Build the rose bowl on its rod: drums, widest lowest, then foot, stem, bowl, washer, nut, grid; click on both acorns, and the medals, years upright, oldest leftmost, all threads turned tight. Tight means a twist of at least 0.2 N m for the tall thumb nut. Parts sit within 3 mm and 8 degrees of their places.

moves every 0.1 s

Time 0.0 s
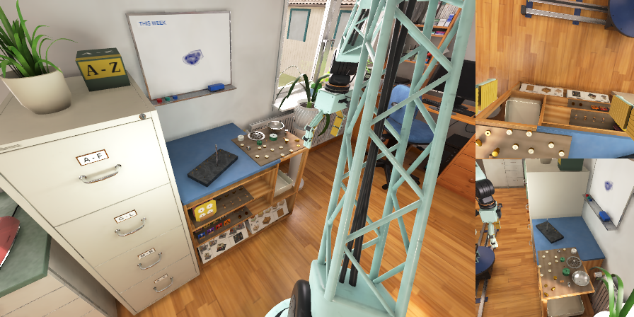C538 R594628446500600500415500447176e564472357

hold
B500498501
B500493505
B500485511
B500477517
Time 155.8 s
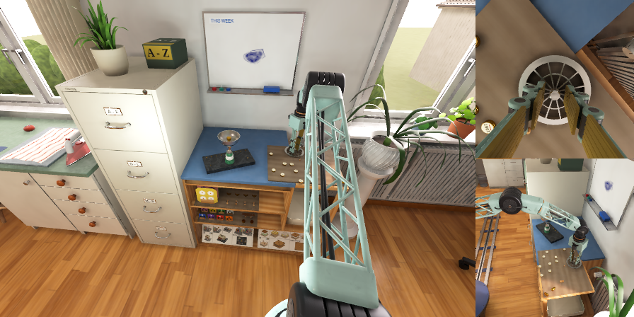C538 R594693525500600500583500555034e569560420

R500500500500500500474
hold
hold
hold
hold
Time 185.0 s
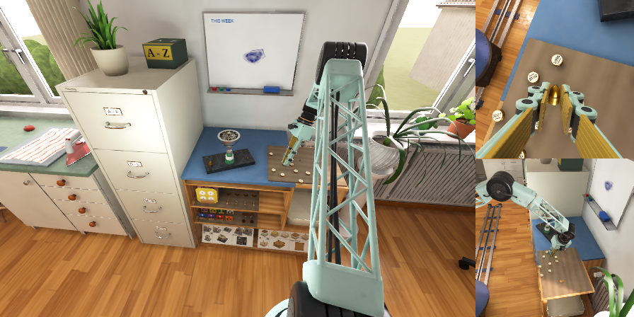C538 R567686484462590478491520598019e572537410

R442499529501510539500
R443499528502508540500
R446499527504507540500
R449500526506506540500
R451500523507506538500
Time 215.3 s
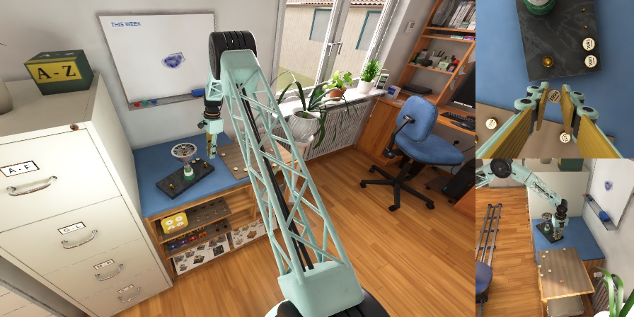C538 R457681494491599493446501584022e491532407

R450497489496464502500
R450501488496465503500
R451507487496466504500
R455513486496469504500
R468518489497479504500
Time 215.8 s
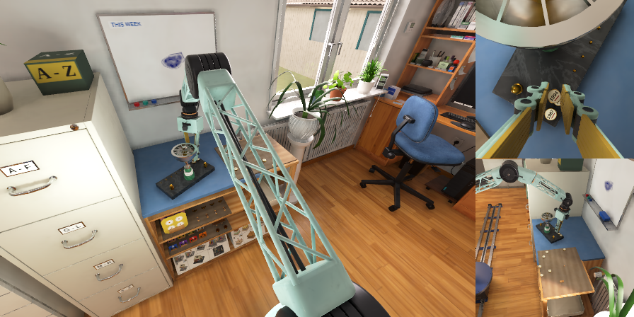C538 R429682487497598481404502528022e473546407

R483519493498489503500
R495512496
hold
hold
hold
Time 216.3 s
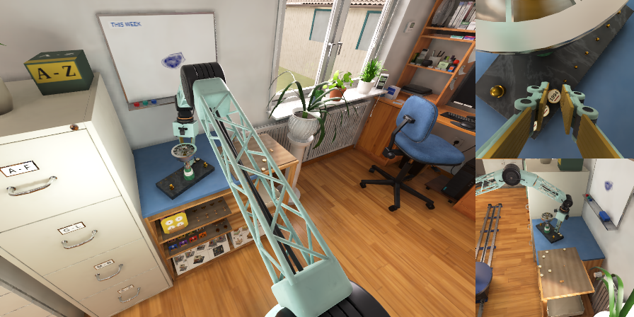C538 R424687485496598479402500518022e470550407

R500503500
R500504500
R500506500
R500506500
R500506500
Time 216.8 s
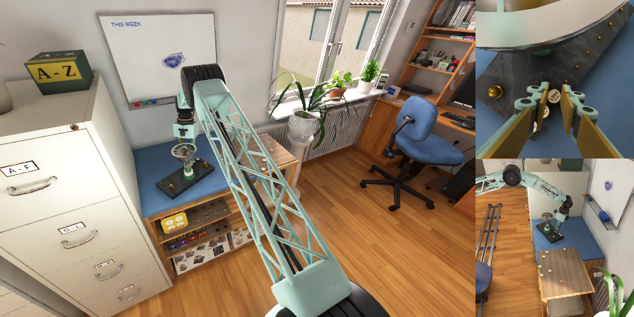C538 R424689485496598479402500518022e470552408

R500505500
R500506500
R500507500
R500508500
hold
R500508499
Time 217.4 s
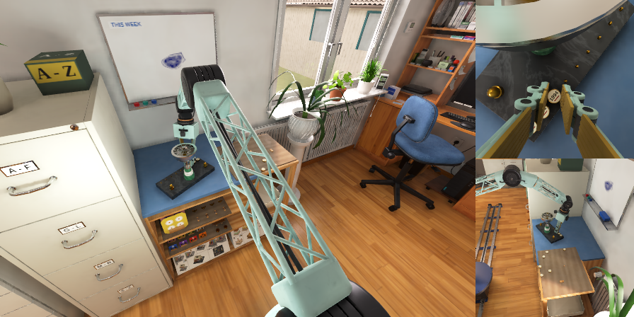C538 R424690486496598479402500518022e470552408

hold
R500503500
R500499500
hold
R500500500
